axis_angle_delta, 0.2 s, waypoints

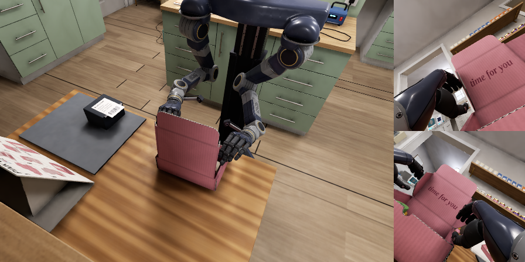R 475 -100 962, 79 26 -56, 53 18 83, 34, tips 14 25 122, 21 74 126, 4 74 125, -13 75 122, -28 77 109. L 516 122 991, 95 -15 -27, -27 4 -96, 41, tips 16 -19 124, 20 -75 126, 4 -75 125, -13 -75 121, -28 -77 109. Base. Camera 972 226 1609, -62 -28 -73, -44 90 4

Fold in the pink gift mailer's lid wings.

right position: 0.1 0.4 -0.9; rotation: 0.34 0.84 0.42 0.6; gripper: 5.5; thumb: 0.5 -2.2 0.0; index: 0.1 0.0 0.0; ring: 0.0 0.0 0.0; little: 0.0 0.0 0.0
left position: 1.1 -1.3 0.1; rotation: 0.38 -0.04 -0.92 0.4; gripper: 4.0; thumb: 0.0 0.0 -0.1; index: 0.1 0.1 0.0; middle: 0.0 0.0 0.0; ring: 0.0 0.0 0.0; little: 0.0 0.0 0.0
base: 0.0 0.0 0.0
